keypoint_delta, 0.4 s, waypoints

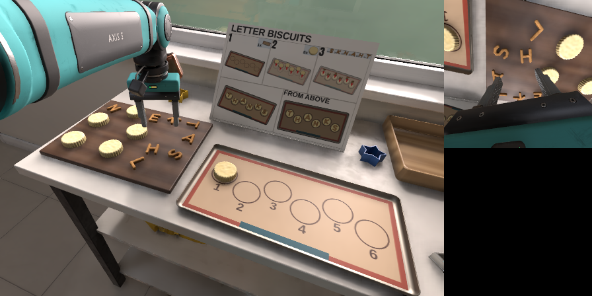R -142 355 511, 0 100 0, -100 0 -9, 69. Camera 448, 3 65 76, 100 -4 0

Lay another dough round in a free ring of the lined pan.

R418526545498501493498500505
